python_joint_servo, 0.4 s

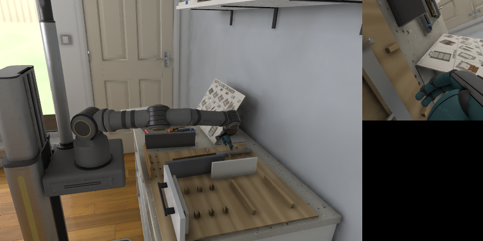R joints 23 80 58 40 -19 58 -100, 671 66 62, 34 0 -94, 0 100 0, 36, tips 12 15 104, 20 63 105, 6 63 105. Torso joints 493. Base. Camera 173 -939 627, 23 90 -37, 97 -24 2
arm.servo_j([0.395, 1.388, 1.019, 0.698, -0.339, 1.021, -1.750])
arm.gripper.move(0.036)
arm.move_thumb(0.012, 0.015, 0.104)
arm.move_index(0.020, 0.063, 0.105)
arm.move_middle(0.006, 0.063, 0.105)
torso.move(0.493)
base.move(0.000, 0.000, 0.000)

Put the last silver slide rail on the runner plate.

arm.servo_j([0.371, 1.458, 1.007, 0.657, -0.340, 0.992, -1.791])
arm.move_thumb(0.013, 0.015, 0.104)
arm.move_index(0.020, 0.064, 0.105)
